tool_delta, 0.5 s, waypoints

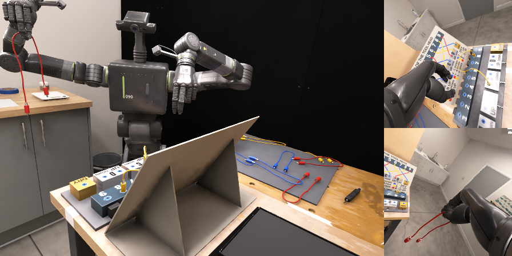R -530 -4 791, 14 91 -40, 29 -42 -86, 0, tips 16 42 125, 24 47 125, 7 47 125, -10 43 56, -22 42 51. L -32 180 741, -3 100 0, -6 0 100, 27, tips 15 -26 124, 23 -68 125, 6 -68 126, -10 -40 66, -21 -39 59. Base. Camera 1292, 3 32 95, 100 -8 0

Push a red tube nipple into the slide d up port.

R509503498500500500500t501513495i498494498m499494497r500500500l501499500 L483511490502503500501t500500500i500500500m500500500r500500500l500500500 B500500500
